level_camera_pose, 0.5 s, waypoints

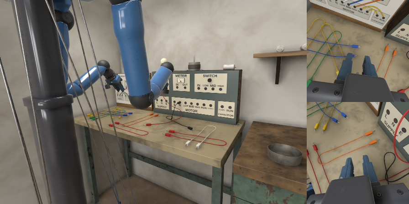R -1 198 1066, -33 77 54, 85 0 53, 24. L -239 160 1183, 28 74 61, 91 0 -42, 26. Base. Camera 373, -1 22 98, 100 5 0
R500550516467577554585500553024 L440540546528574561591500458026 B500500500

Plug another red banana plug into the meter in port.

R497562507440576526539499592024
